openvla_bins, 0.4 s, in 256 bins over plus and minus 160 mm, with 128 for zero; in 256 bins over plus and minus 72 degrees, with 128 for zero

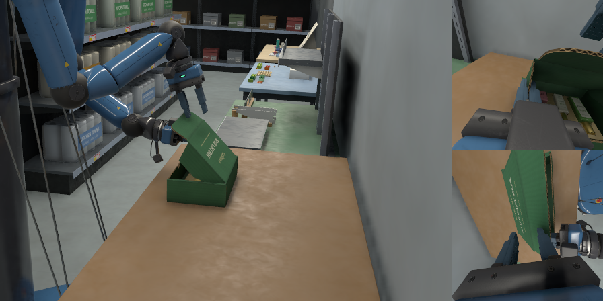R -86 -114 1479, 29 92 25, -95 24 22, 40. L -67 -34 1577, 98 20 -8, -14 30 -95, 6. Base. Camera 573, 4 -95 -31

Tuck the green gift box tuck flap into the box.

129 152 135 128 128 128 109 128 128 128 128 128 128 15 128 128 128
